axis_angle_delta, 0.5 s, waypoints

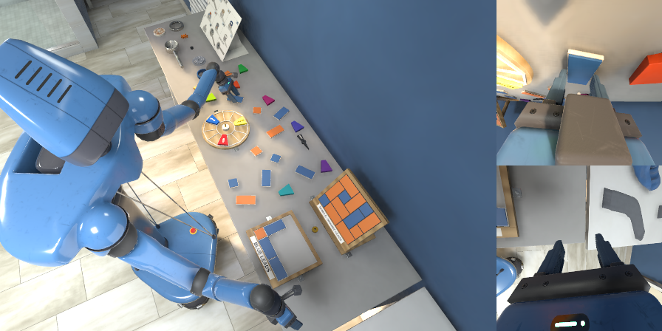R 635 -388 1008, 47 -15 -87, 57 -70 43, 59. L 346 781 843, 52 -11 -85, 21 98 0, 46. Base. Camera 514 -481 2178, -4 51 -86, 100 5 -2

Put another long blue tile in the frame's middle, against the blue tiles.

right position: 0.0 0.0 0.0
left position: 2.0 -1.0 4.9; rotation: 0.10 0.05 -0.99 1.0; gripper: 3.5
base: 0.0 0.0 0.0
